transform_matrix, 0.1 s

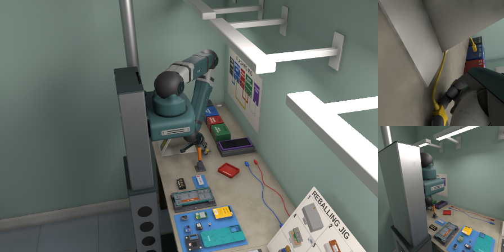R 272 219 0, 49 -7 -87, 15 99 0, 4, tips 17 32 107, 19 57 108, 7 44 68. Base. Camera -139 -1260 1095, 18 83 -52, 97 -23 -3
matrix: -0.859 0.146 0.490 0.272 0.127 0.989 -0.072 0.219 -0.495 0.000 -0.869 0.000; gripper: 0.004; thumb: 0.017 0.032 0.107; index: 0.019 0.057 0.108; middle: 0.007 0.044 0.068
base: 0.000 0.000 0.000

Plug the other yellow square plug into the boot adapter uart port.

matrix: -0.860 0.146 0.490 0.273 0.127 0.989 -0.071 0.220 -0.495 0.001 -0.869 -0.004; gripper: 0.000; thumb: 0.020 0.051 0.095; index: 0.023 0.037 0.093; middle: 0.007 0.044 0.065
